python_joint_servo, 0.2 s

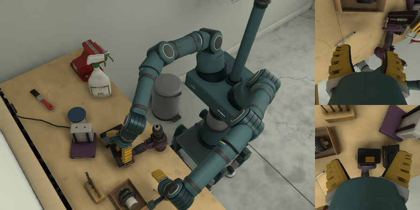R joints -10 69 33 50 -73 76 46, 737 16 147, 33 -23 -92, -5 -97 23, 87. L joints 16 58 7 49 10 82 -20, 685 238 127, -9 -61 -79, -10 -78 61, 65. Torso joints 222. Camera 998 565 1234, -39 -46 -80, -79 61 3
right.servo_j([-0.173, 1.206, 0.572, 0.879, -1.270, 1.324, 0.811])
right.gripper.move(0.087)
left.servo_j([0.280, 1.005, 0.128, 0.858, 0.170, 1.438, -0.352])
left.gripper.move(0.065)
torso.move(0.222)

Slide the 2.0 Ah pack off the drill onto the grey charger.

right.servo_j([-0.230, 1.228, 0.495, 0.874, -1.315, 1.381, 0.957])
left.servo_j([0.279, 1.004, 0.128, 0.861, 0.169, 1.436, -0.351])
left.gripper.move(0.063)
